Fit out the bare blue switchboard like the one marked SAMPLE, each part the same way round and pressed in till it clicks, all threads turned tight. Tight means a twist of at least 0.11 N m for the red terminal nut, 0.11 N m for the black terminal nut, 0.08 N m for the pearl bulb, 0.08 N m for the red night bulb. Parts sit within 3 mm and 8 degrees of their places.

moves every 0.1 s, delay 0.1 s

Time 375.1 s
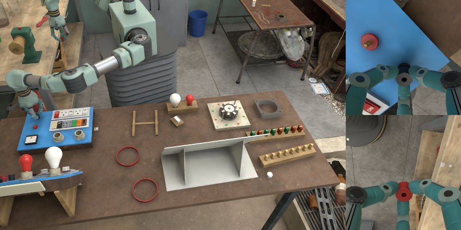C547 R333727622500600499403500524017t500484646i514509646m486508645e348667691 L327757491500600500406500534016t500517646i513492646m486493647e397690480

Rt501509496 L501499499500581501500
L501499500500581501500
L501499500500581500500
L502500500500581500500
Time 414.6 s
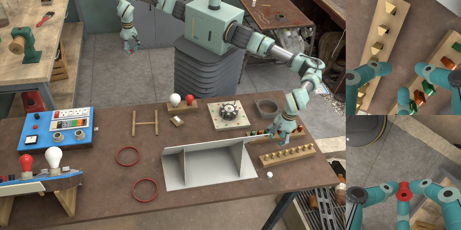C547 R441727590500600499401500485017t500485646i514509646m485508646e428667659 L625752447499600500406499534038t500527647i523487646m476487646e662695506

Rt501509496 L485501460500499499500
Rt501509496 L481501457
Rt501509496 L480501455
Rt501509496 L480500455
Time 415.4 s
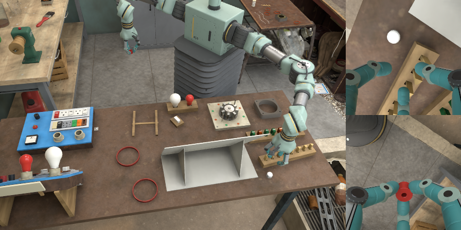C547 R441727589500600499401500485017t500485646i514509646m485508646e428667659 L615754420500600501406500533038t500527647i523487646m476487646e635686485

Rt501509496 L491517481
Rt501509496 L496521491
Rt501509496 L498523497
Rt501509496 L499521500
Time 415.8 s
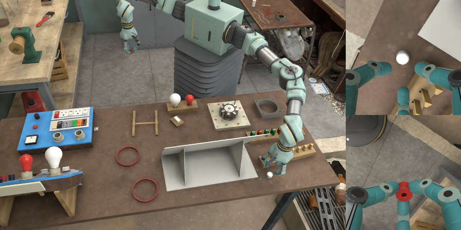C547 R441727589500600499401500485017t500485646i514509646m486509646e428667659 L612760413500600501406500533038t500527647i523487646m476487646e627688481

Rt501509496 L500517501
Rt501509496 L500510501
Rt501509496
Rt501509496
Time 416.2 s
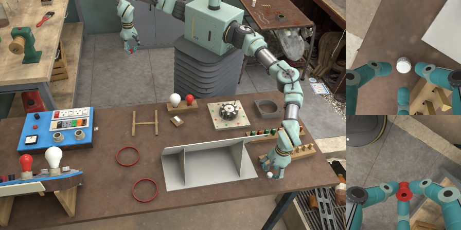C547 R441727589500600499401500485017t500485646i514509646m486509646e428667659 L612765413500600501406500533038t500527647i523487646m476487646e626691480

Rt501509496
Rt501509496
Rt501509496
Rt501509496
Rt501509496
Rt501509496 L499498502
Rt501509496 L499497503
Rt501509496i486492492
Rt501509496
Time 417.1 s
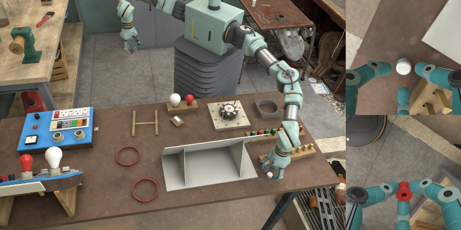C547 R441727589500600499401500485017t500485646i514509646m486509646e428667659 L612765413500600500406500533038t500527647i523487646m476487646e627690481

Rt501509496 L500498502
Rt501509496
Rt501509496
Rt501509496
Rt501509496 L500500501
Rt501509496 L500502501499500500500
Rt501509496 L500508501
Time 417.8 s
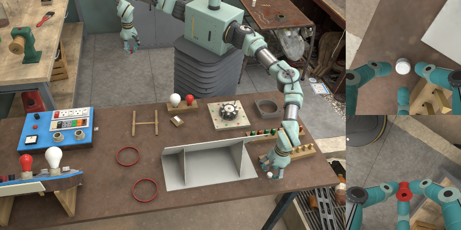C547 R441727590500600499401500485017t500485646i514509646m485509646e428667659 L612765413500600500406500533038t500527647i523487646m476487646e626691480

Rt501509496 L500513501
Rt501509496 L500516502
Rt501509496 L500515502
Rt501509496 L500510502
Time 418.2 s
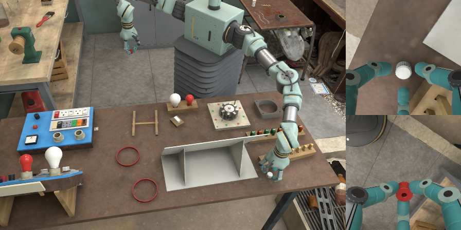C547 R441727590500600499401500485017t500485646i514509646m485509646e428667659 L612770413500600500406500533038t500527647i523487646m476487646e626693480

Rt501509496 L500505502
Rt501509496
Rt501509496
Rt501509496
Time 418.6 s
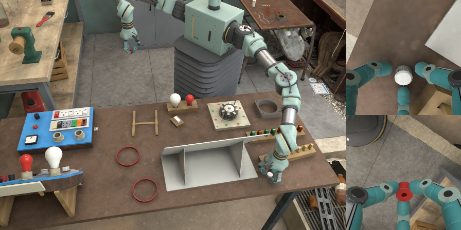C547 R441727590500600499401500485017t500485646i514509646m485509646e428667659 L612772413500600500406500533038t500527647i523487646m476487646e625694480

Rt501509496
Rt501509496 Lt500498500i499500500m501500500
Rt501509496 Lt500495500i496502500m504502500
Rt501509496 Lt500495500
Rt501509496 Lt500495500i496502500m504502500
Rt501509496i487491492 Lt500495500i496502500m504502500
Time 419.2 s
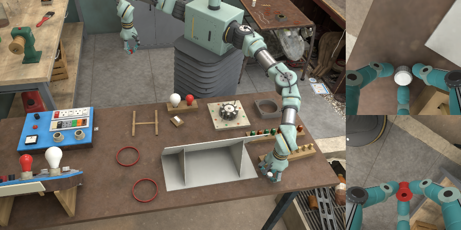C547 R441727590500600499401500485017t500485646i514509646m485509646e428667659 L612772413500600500406500533029t500522647i520488646m480488646e625694480

Rt501509496 Lt500495500i496502500m504502500
Rt501509496 Lt500495500i496502500m504502500
Rt501509496 Lt500495500i496503500m504502500
Rt501509496 Lt500498499i497502499m503502499
Rt501509496 Lt500494497i492505496m508505496
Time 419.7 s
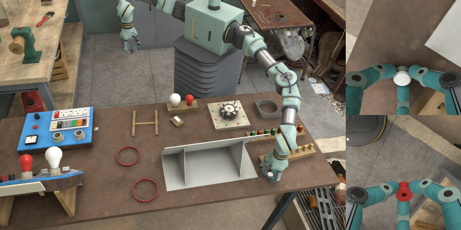C547 R441727590500600499401500485017t500485646i514509646m486509646e428667659 L612772413500600500406500533022t500517647i517490647m483490647e625694480

Rt501509496 Lt500490494i487508492m513508492
Rt501509496 L500494501m513508492
Rt501509496 L500488501t500490495m513507493
Rt501509496 L500479501
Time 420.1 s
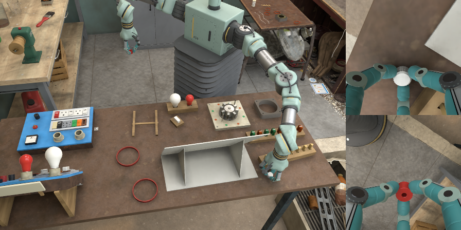C547 R441727589500600499401500485017t500485646i514509646m486509646e428667659 L612772413500600500406500533019t500516646i516491646m484491646e626693480

Rt501509496 L500472502m512506494
Rt501509496 L500468502
Rt501509496i486492492 L500466502
Rt501509496 L499465502e500482501
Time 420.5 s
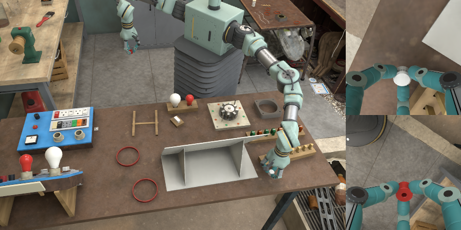C547 R441727590500600499401500485017t500485646i514509646m486509646e428667659 L612764413500600499406500533019t500516646i516491646m484491646e628689481

Rt501509496 L499465502
Rt501509496 L503468509
Rt501509496 L508473520
Rt501509496 L514481533
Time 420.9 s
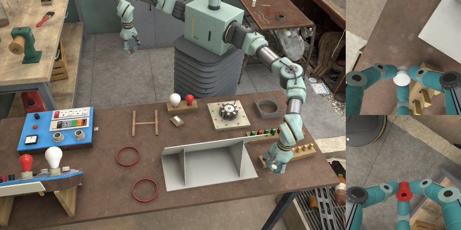C547 R441727589500600499401500485017t500485646i514509646m486509646e428667659 L612754414500600499406500533019t500516646i516491646m484491646e631684483

Rt501509496 L518489543
Rt501509496 L520495549
Rt501509496 L521497552
Rt501509496 L521498553
